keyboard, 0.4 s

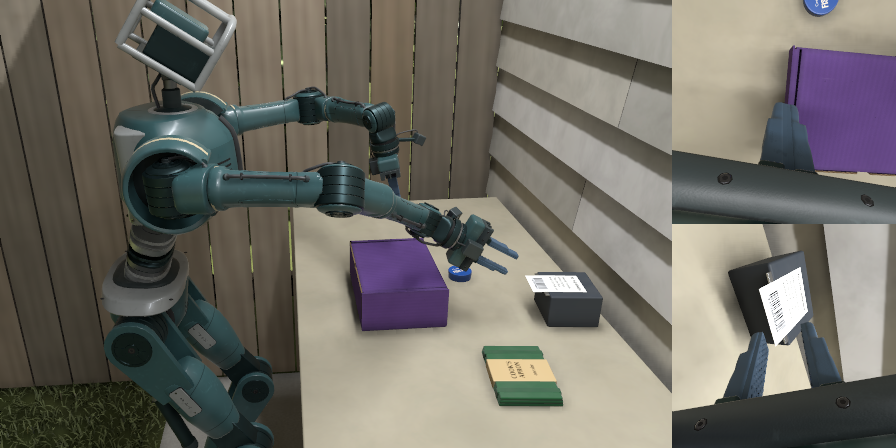R 365 620 1246, 88 47 -2, 47 -88 -1, 32. L 141 551 1459, 22 97 0, -6 2 -100, 0. Base. Camera 1547, -1 39 92, 100 1 0

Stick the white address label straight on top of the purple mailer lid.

R> d1 L> d13 r11 s6 e2 j11
